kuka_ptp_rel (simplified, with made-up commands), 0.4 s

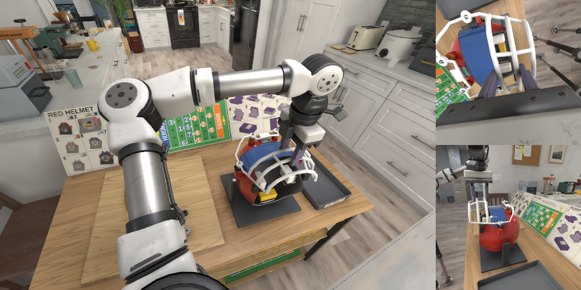R joints -2 110 78 110 67 94 -10, 483 -367 333, 0 0 -100, -99 17 0, 45. Torso joints 685. Base. Head -25 43. Camera 245 -36 702, 66 -31 -68, -43 -90 0

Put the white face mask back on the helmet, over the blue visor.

PTP_REL {A1 -0.02, A2 -0.60, A3 0.92, A4 0.69, A5 0.85, A6 -0.83, A7 -0.25}
GRIP(34.7)
